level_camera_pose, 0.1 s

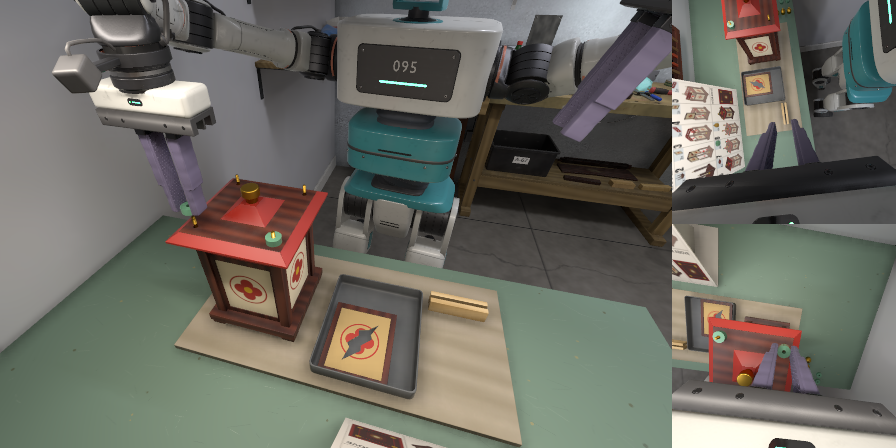R -217 262 379, 0 100 0, -97 0 26, 23. L 297 142 384, -30 95 8, 26 0 97, 28. Base. Camera 552, 0 62 78, 100 -1 0
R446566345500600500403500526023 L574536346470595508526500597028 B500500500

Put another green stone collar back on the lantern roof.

R446567345500600500404500526017
